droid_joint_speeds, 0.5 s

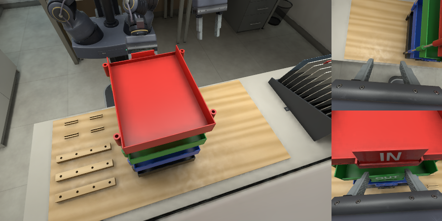R joints -81 59 -55 92 -8 27 48, 530 87 264, 70 -6 -71, -1 -100 8, 79. L joints 5 7 -2 91 -18 55 -4, 505 343 352, 42 0 -91, 1 -100 0, 60. Torso joints 587. Base. Camera 1012 9 749, -50 17 -85, 29 96 3

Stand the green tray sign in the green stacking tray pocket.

[0.06, -0.06, 0.04, 0.08, 0.05, -0.16, 0.01, 0.32, 0.00, 0.00, 0.00, 0.00, 0.00, 0.00, 0.00, 0.46, 0.000, 0.000, 0.000, 0.000]
